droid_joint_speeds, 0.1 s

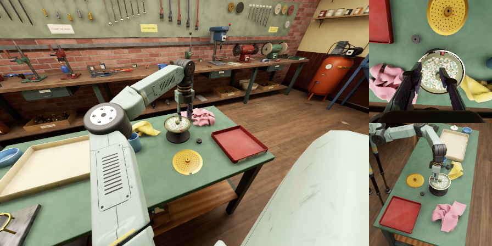R joints 6 110 84 71 73 102 -65, 656 -406 152, -1 0 -100, 25 97 0, 41. Torso joints 591. Base. Camera 224 -55 516, 63 -51 -59, -63 -78 0

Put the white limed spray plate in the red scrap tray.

[-0.05, -0.07, 0.01, -0.27, 0.09, 0.02, 0.73, 0.66, 0.000, 0.000, 0.000, 0.00]
